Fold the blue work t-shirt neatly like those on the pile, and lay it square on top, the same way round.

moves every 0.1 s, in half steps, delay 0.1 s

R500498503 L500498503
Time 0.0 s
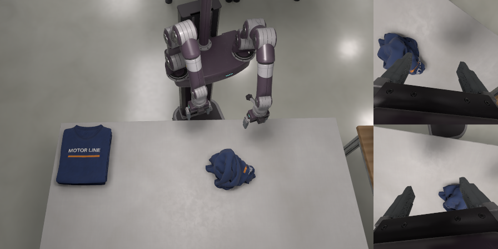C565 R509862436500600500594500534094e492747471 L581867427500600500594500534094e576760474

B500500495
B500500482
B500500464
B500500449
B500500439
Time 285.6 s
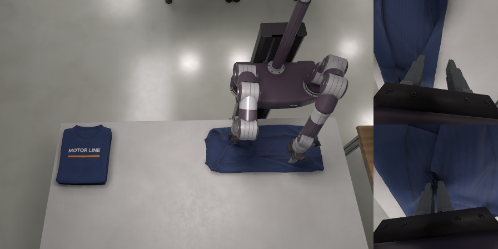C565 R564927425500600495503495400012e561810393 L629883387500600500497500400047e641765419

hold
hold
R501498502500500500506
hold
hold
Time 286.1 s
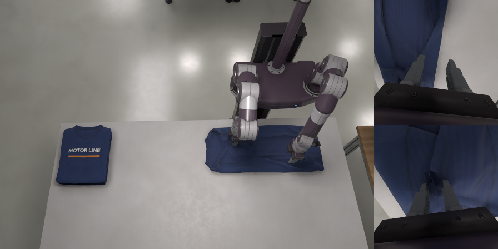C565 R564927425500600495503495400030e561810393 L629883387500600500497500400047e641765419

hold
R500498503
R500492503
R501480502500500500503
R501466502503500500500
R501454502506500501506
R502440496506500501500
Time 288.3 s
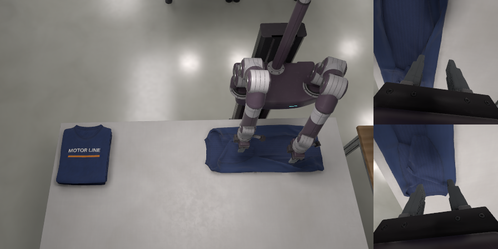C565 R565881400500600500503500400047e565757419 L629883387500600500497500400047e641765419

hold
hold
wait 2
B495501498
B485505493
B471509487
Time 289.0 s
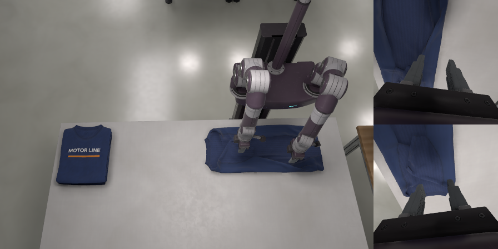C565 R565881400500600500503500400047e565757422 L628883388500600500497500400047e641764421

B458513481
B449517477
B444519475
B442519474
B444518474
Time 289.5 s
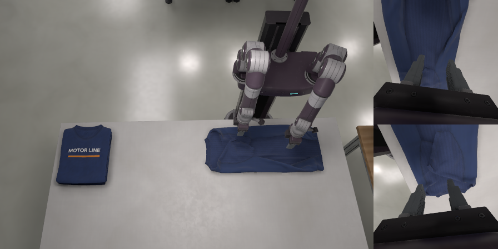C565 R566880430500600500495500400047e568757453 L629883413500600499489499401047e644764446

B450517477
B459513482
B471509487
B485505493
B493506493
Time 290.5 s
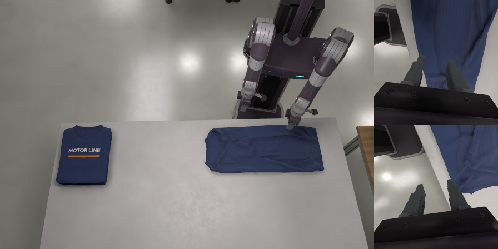C565 R575881462501600500481501402047e581756483 L635883437501600500475500403047e654764466

B477546458
B482537466
B489523478
hold
hold
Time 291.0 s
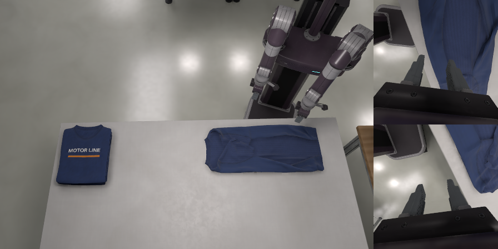C565 R591880478500600500468500405047e597757497 L647883445500600499463499407047e668765470

hold
hold
hold
hold
hold
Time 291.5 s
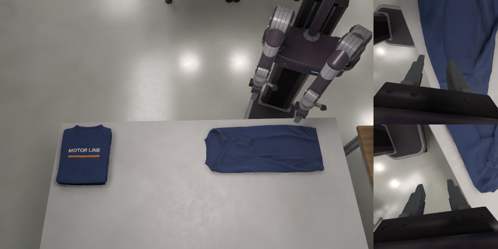C565 R589881478500600500468500405047e597757497 L645883445500600499462500407047e668765470

hold
hold
hold
R506498501500498500500 L504498499500498500500
R509498498500494500500 L506498495500494500500
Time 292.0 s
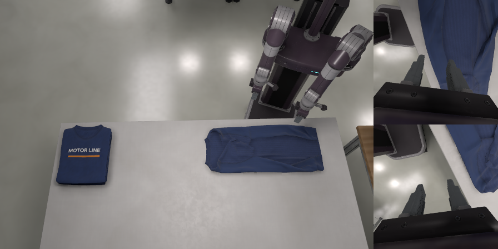C565 R590881478500600500468500405047e597757497 L645883445500600499462500407047e668765470

R512500493500488500500 L508498487500486500500
R517500490500482500500 L512500479500480500500
R528500487500474500500 L516500471500474500500
R535502484500470500500 L519502466498470501500
R540504483500468500500 L524502465498466501500
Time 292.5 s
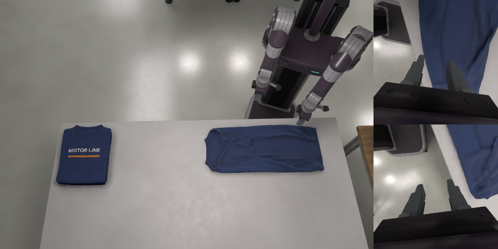C565 R594881475500600500484500401047e601757494 L648883439500600500479500402047e670766466

R540506483500468500500 L524502465500466500500
R541506482499468498500 L522502466500466500500
R543506484499468498500 L521504465500466500500
R544508482497466500500 L521506465500464500500
R547510483499466498500 L523506468499464498500
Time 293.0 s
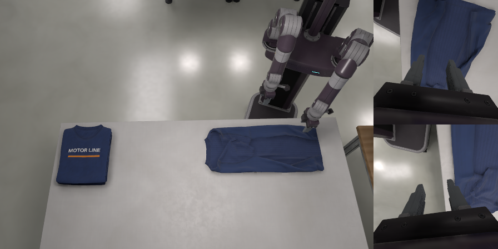C565 R604883471500600501511501401047e607759491 L653884430500600500507500400047e673768462

R549510482500468500500 L523506468497466500500
R549510482500468500500 L523508468498466501500
R550510483499468498500 L523508468500466500500
R553510484499468498500 L523508468500466500500
R553512484499468498500 L525508469499466498500
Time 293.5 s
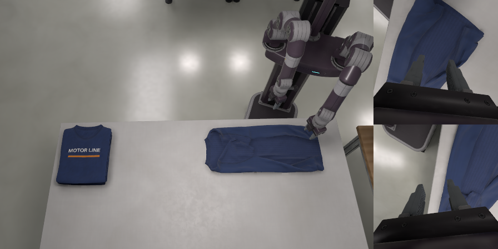C565 R617886466500600500540500408047e616762487 L659887421500600500538500408047e677772456

R554512482500466500500 L523508471497466500500
R554512482500468500500 L523510471498466501500
R554514482499468498497 L523510471500466500500
R554514482499466498497 L525510469500466500500
R557514483500466500500 L523510471498466501497
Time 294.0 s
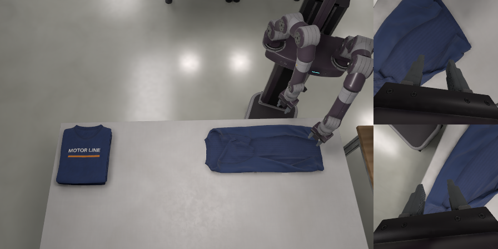C565 R633890460499600500568500427044e628768483 L666890412500600501568500426047e681777449

R560516483501468502500 L523512471500466503500
R561516485501466502500 L524514472500466503500
R563518484501466502500 L525516474500466503500
R564520483501466502500 L525520474501466504500
R567522483501466502500 L525522474501466504500
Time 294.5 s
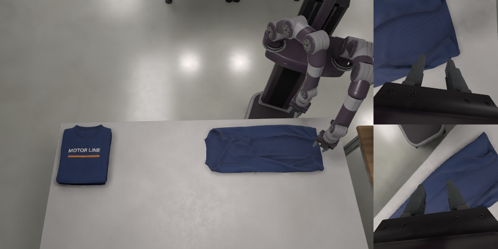C565 R649894455497600501587503451044e640775481 L672894403497600501587503451044e686783444

R571524482501466502500 L525522474500466503500
R574524483500466503500 L525524477500466503500
R574526485500466503500 L525526477501466504500
R575526484501466502500 L527526475501466504500
R574528483501466502500 L528526477500468503500
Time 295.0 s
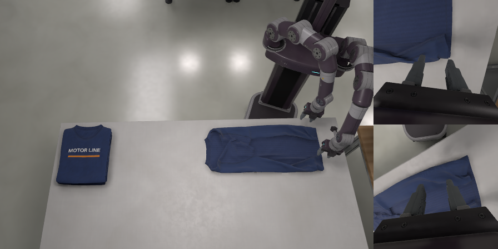C565 R666900450493600501597507478044e651784481 L679900397494600501597506478044e690789440

R565524484500472500500 L523522481500472503500
R550518490500478500500 L517518485500478503500
R535510494500484500500 L510510493500484500500
R520506497498490501500 L505504496500490500500
R509502498 L502500499
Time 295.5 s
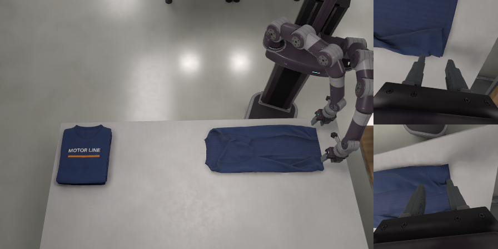C565 R683906447491600500600509502044e661796481 L684906391491600500600509502044e695796436

R501500502499500498500
hold
L500498503
hold
hold
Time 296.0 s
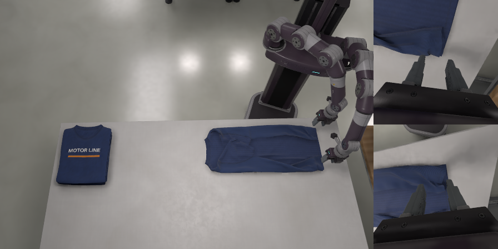C565 R683907446491600500600509503044e661796481 L685907391491600500600509503044e695797436

R497498502
L497496502
R497498502
hold
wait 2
R500502503 L500502503
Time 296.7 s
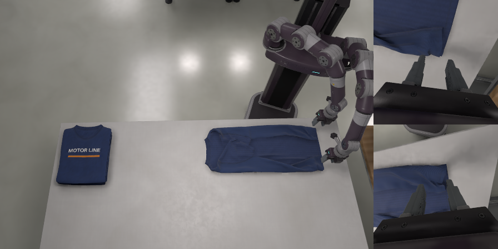C565 R683907446491600500600509503044e661796481 L684907391491600500600509503044e695797436

R500508503 L500506503
R501516504 L501514502
R501522504 L500522500
R504530505 L502532499
R505538506 L502538499
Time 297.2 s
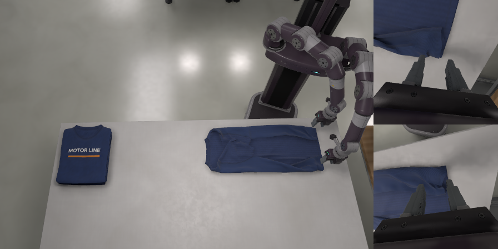C565 R684912447491600500600509503044e662800480 L685912391491600500600509503044e695801435

R506542505 L502540499
R505542506 L502542499
R505542506 L502542499497500500500
R505542504 L502540499
R504536505 L502534499
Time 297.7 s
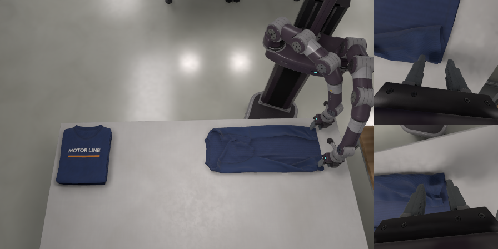C565 R685923448491600500600509503044e663809480 L685922390491600500600509503044e695810434

R504526505 L501528502
R502516503500500500500 L501516502
R500510503 L500508500
R500504503
hold
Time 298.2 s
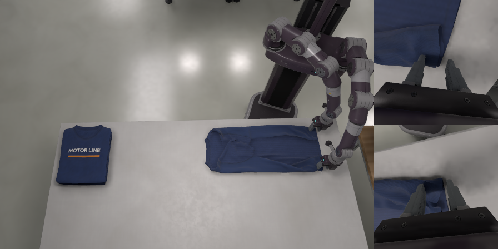C565 R686929448491600500600509503044e664816480 L686928389491600499600509503044e696816433

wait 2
L500500503
L500502503
L500504503
L498504501
L498504501
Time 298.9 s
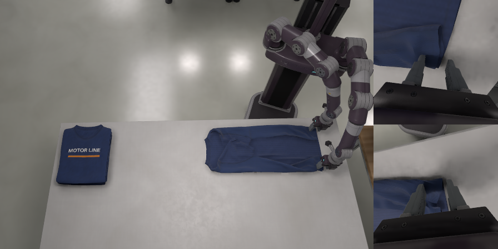C565 R686928448491600500600509503044e664816480 L686929389491600499600509503044e696817433

L500504503
L500504503
L500504503
L500504503
L500506503
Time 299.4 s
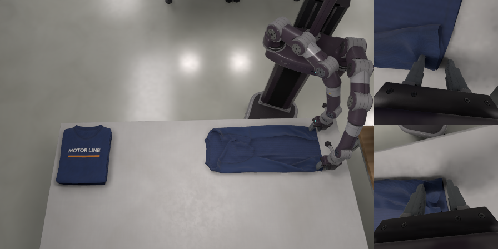C565 R686928448491600500600509503044e664816480 L686931389491600499600509503044e696819433

L498506501
L498506501
L500496503
hold
hold
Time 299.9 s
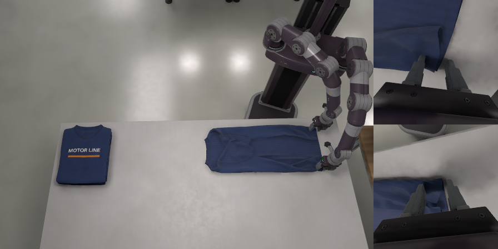C565 R686928448491600500600509503044e664816480 L686931389491600499600509503044e696820433

hold
hold
hold
hold
R498502501
R498504501
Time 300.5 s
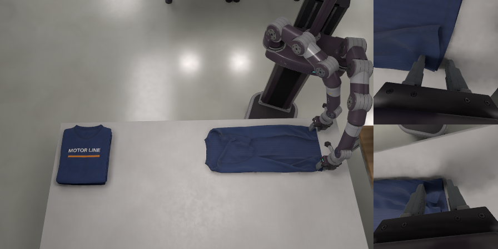C565 R686928448491600500600509503044e664816480 L686932389491600499600509503044e696820433

R500504503
R500504503
R500504503
R498504501
R497506502
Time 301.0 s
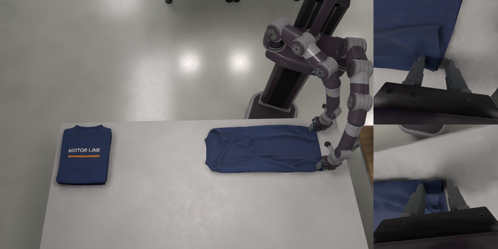C565 R686930448491600500600509503044e664818480 L686932389491600499600509503044e696820433

R498506504
R500506503
R500504503
R498498501
hold
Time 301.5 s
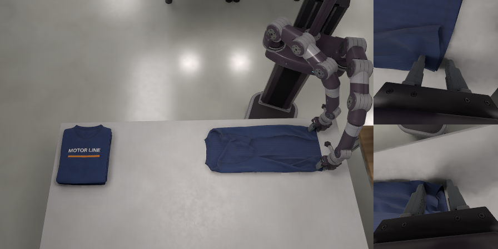C565 R686931448491600500600509503044e664819480 L686931389491600499600509503044e696820433

hold
hold
hold
hold
R500498503500500500495 L498498501500500500495
hold
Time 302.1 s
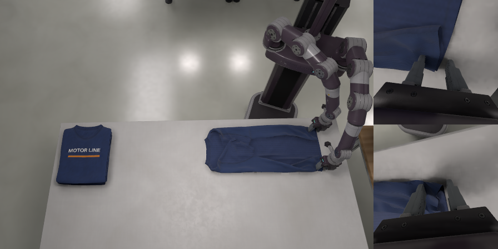C565 R686931448491600500600509503042e664819480 L686932389491600499600509503039e696820433

R498498501
hold
R497498502500500500496 L498498504500500500496
L497498502
hold
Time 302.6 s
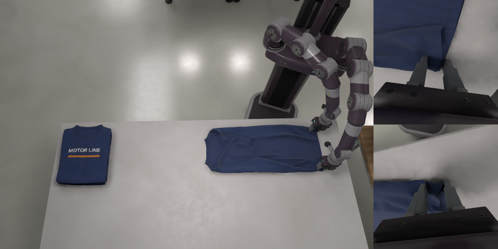C565 R686931448491600500600509503035e664819480 L686931389491600499600509503035e696820433

hold
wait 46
R498500501499500498495 L500498503499500498496
R497498502 L497498502
L497498502500500500497
L500498503500500500490
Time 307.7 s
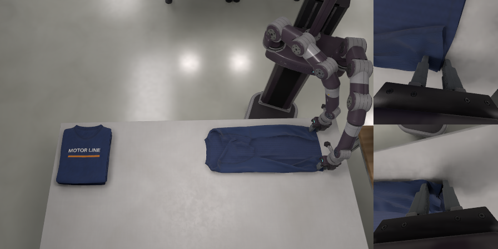C565 R686931448491600500600509503030e664818480 L685931389491600499600509502028e695820433

L500498503
L500498503500500500509
hold
hold
R500500503500500500496 L498498501500500500496
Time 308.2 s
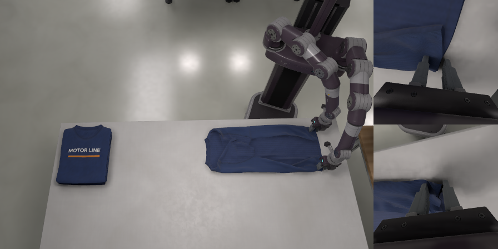C565 R686931448491600500600509503030e664818480 L686931389491600499600509502030e695820433

R498500501
R497498502 L497496502
hold
hold
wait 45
R500498503500500500495 L500498503500500500496
